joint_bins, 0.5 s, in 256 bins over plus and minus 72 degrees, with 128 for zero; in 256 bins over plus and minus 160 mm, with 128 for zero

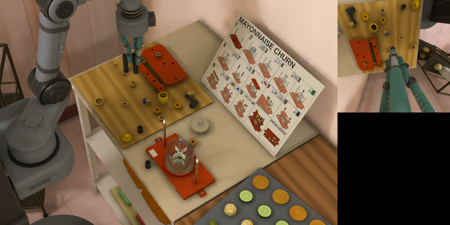R joints -41 38 8 103 -22 81 33, 486 120 1043, 1 1 -100, -80 -60 -1, 17. Torso joints 733. Base. Camera -110 -977 2265, 35 53 -77, 83 -55 0

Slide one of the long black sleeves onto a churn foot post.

153 133 120 132 126 132 88 26 128 128 128 128
